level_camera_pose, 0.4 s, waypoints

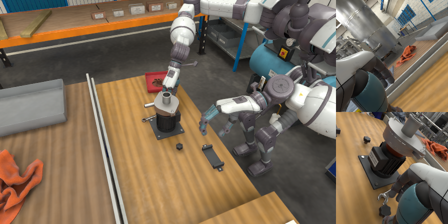R 27 764 940, -1 100 1, -52 0 -85, 45, tips 21 25 153, 29 91 154, 5 91 154. L 171 571 519, -40 89 -22, 89 43 14, 60, tips 22 -18 153, 30 -98 155, 6 -98 154. Base. Camera 1528, 1 68 73, 100 -2 0
R507691485499600501448500415045t500500500i500500500m500500500 L543643380460589478589543514060t500500500i500500500m500500500 B500500500

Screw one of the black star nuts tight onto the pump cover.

R507699485499600501445500417037t500507500i500495500m500496500 Lt500499500m500500501
